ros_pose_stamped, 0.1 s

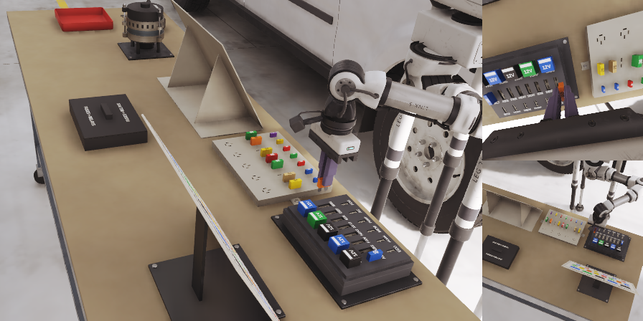R 625 158 94, -1 -1 -100, 0 -100 1, 8. Base. Camera 1222 896 687, -40 -75 -52, -90 42 9
pose: {position: {x: 0.6245, y: 0.1579, z: 0.0942}, orientation: {x: 1.000, y: -0.001, z: -0.003, w: 0.004}}
gripper: {position: 0.0079}
base: {forward: 0.0000, left: 0.0000, turn_left: 0.000}

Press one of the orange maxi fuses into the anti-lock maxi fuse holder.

pose: {position: {x: 0.6247, y: 0.2079, z: 0.0942}, orientation: {x: 1.000, y: -0.001, z: -0.003, w: 0.001}}
gripper: {position: 0.0000}
